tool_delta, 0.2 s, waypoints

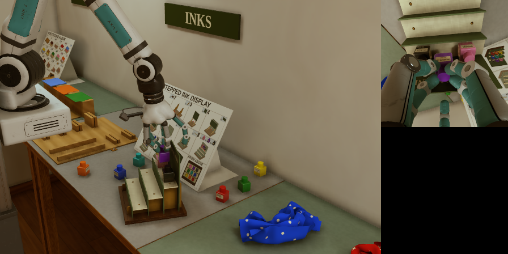R -82 554 1186, 15 99 5, 69 -14 71, 54, tips 0 -25 147, 15 -6 147, 9 12 148, -38 53 147, -16 -4 148. Base. Camera 1617, 0 38 92, 100 0 0

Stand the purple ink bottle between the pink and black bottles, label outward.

R504497541500500500485t500500500i494503497m494493496r500500500l511504494 B500500500
